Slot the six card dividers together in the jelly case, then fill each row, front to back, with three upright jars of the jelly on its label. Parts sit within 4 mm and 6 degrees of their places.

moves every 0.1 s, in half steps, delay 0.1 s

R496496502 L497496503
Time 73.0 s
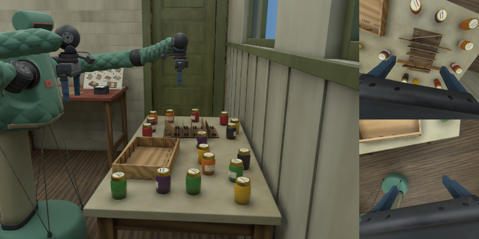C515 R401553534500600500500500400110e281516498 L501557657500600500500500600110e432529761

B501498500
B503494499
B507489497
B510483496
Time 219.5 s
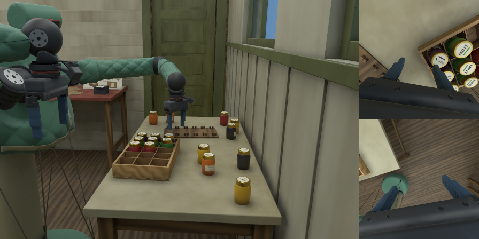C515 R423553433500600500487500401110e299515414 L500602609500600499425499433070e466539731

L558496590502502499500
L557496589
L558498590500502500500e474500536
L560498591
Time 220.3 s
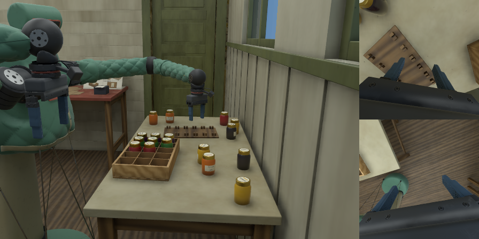C515 R423553433500600500487500401110e299515414 L527602648500600499424500435070e452540751

L558498590
L558496590
L558498590
L557498589501502497500
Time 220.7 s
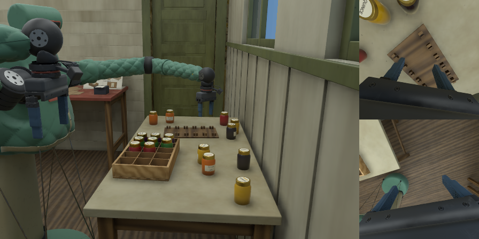C515 R423553433500600500487500401110e299516414 L540602667500600499423499436070e448541755

L559498592
L559498592500502500500e505500496
L558498590
L559496588
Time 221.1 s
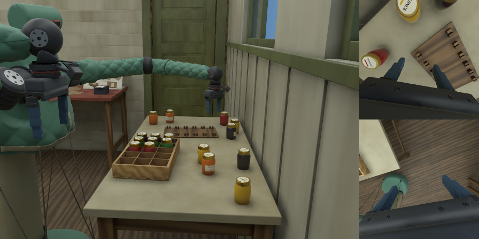C515 R423553433500600500487500401110e299515414 L553602687500600499422499437070e447541756

L557498589501502497500
L556496587
L549498577
L539498564
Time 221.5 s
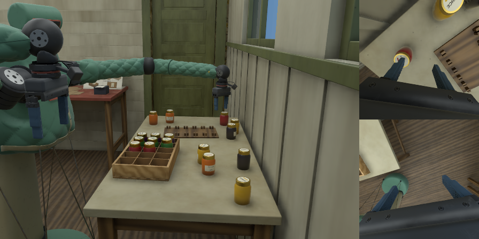C515 R423553433500600500487500401110e299515414 L565602705500600499422500438070e448542755

L527498545
L514498527
L505498511
hold
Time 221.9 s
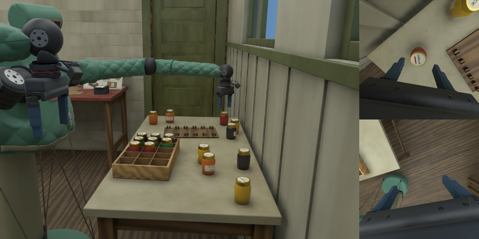C515 R423553433500600500487500401110e299515414 L570602712500600499422500438070e449542754

hold
hold
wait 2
L500498500
hold
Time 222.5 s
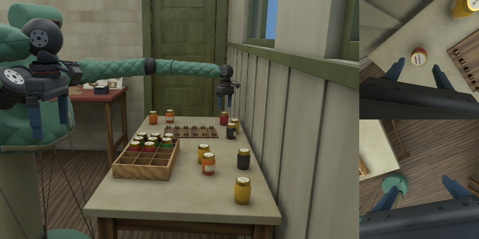C515 R423553433500600500487500401110e299515414 L570602712501600500422500438070e449542753

L498498501
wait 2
L496508502
L496522502e509508490
L499536503e512512488
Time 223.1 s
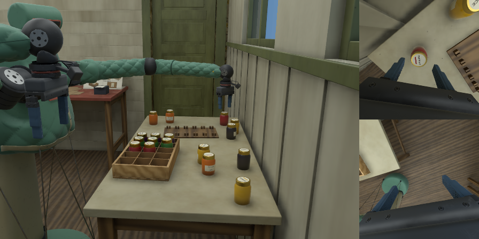C515 R423553433500600500487500401110e299515414 L570603712501600500422500438070e449543753

L499540503e512516488
L497534503
L496522502
L498508501
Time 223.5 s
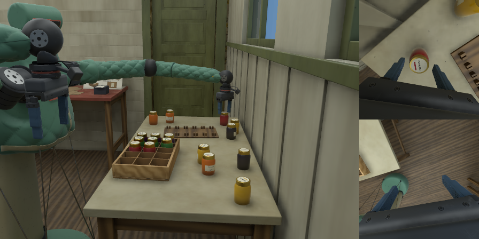C515 R423553433500600500487500401110e299515414 L570611712501600500422500438070e450545753

hold
hold
L498496501500502500460
L498498501500502500460
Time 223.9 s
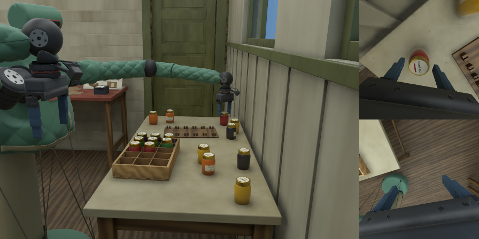C515 R423553433500600500487500401110e299515414 L570612712501600500422500438070e450545753

L498498501500500500460
L499498503500500500460
L499496503500500500490
L496496502500500500490
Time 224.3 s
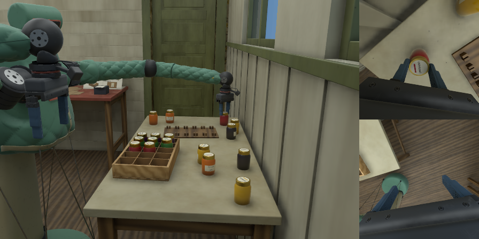C515 R423553433500600500487500401110e299515414 L570612712500600500421500438046e450545753

L496496502500500500490
hold
hold
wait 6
L498482501
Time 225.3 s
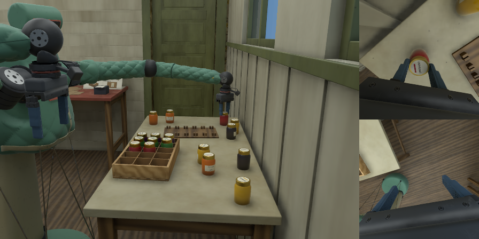C515 R423553433500600500487500401110e298515414 L570612712500600500421500438046e450545753

L498464501
L494434496
L491412489
L484404474
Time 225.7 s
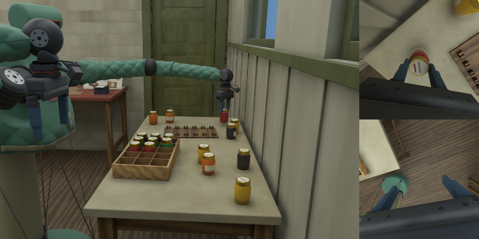C515 R423553433500600500487500401110e298515414 L569603711500600500421500438046e449541754

L473412455
L460438435e504476494
L452468421e506484493
L448486412
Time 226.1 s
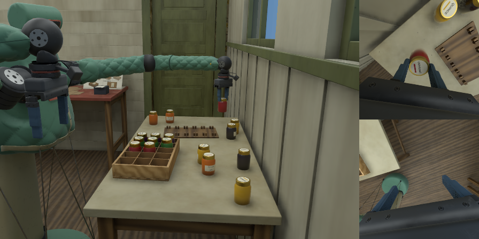C515 R423553433500600500487500401110e299515414 L563587700501600500421500438046e448535755

L446494408
L444498404
L444498404
L444498404e519496478
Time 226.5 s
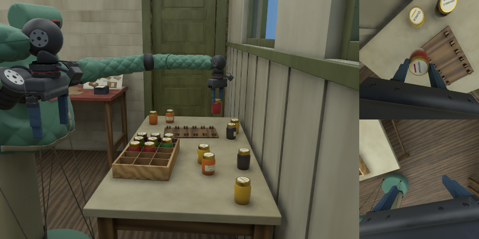C515 R423553433500600500487500401110e299515414 L551587679501600500421501438046e449535754

L445496406
L442496405
L443498407
L445498406
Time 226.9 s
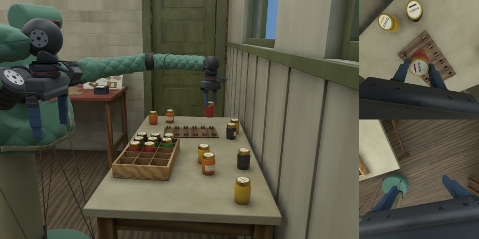C515 R423553433500600500487500401110e299516414 L539587658501600500421500438046e452534749

L445496406e532494459
L446496408
L445496406
L444498409
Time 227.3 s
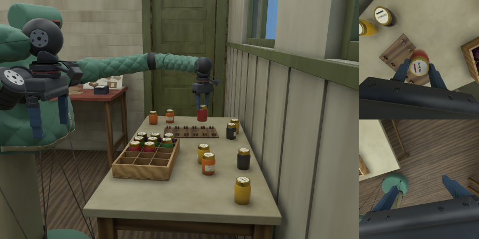C515 R423553433500600500487500401110e299516414 L528587637500600500421500438046e458533742

L442496405
L445496406e538492442
L445496406
L447494410
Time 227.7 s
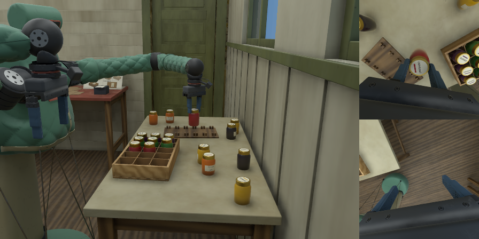C515 R423553433500600500487500401110e299516414 L516587616501600500421500438046e466532731

L443496407
L443496407
L445496406e538496418
L445496406e536494414
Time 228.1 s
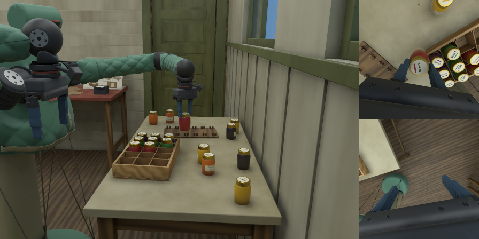C515 R423553433500600500487500401110e299516414 L504587595500600500421500438046e473531716

L443496407e533496413
L443496407e531498412
L448496412e527498409
L452496421
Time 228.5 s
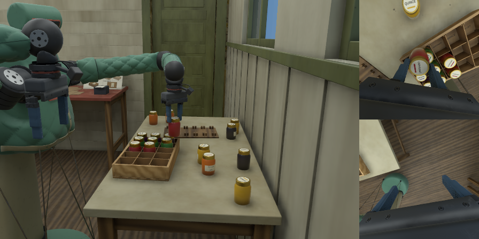C515 R423553433500600500487500401110e299515414 L493587575500600500421500438046e479529698

L460496435
L472496458
L483496477
hold
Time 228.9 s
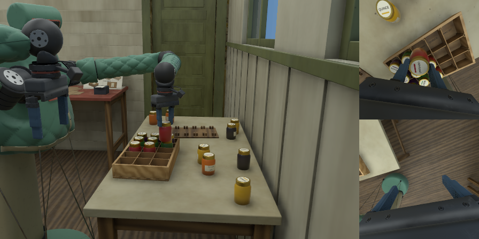C515 R423553433500600500487500401110e299516414 L485587562500600500421500438046e482529688

hold
L499496503
hold
L498498501
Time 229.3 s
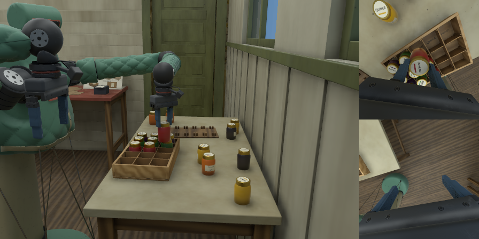C515 R423553433500600500487500401110e299516414 L485587561500600500421500438046e482529687

L498506501
L499520503
L499540503
L499554503
